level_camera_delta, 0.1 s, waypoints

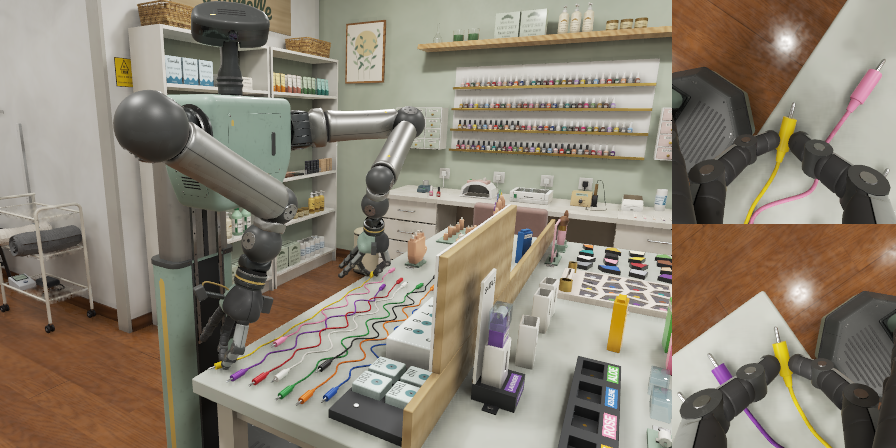R -207 455 812, -30 94 -16, -46 1 89, 6, tips 0 -12 145, 23 89 140, 0 11 146, -23 89 140. L 113 455 1331, 1 94 33, 100 0 -3, 6, tips 0 13 144, 23 -92 138, 0 -11 146, -23 -92 138. Base. Camera 1323, 0 23 97, 100 -1 0

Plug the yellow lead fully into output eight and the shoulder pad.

R486500508500500500494t500502500i500505496m500494498r500505496 L487501508500500500494t500498499i500497498m500505498r500497498 B500500500
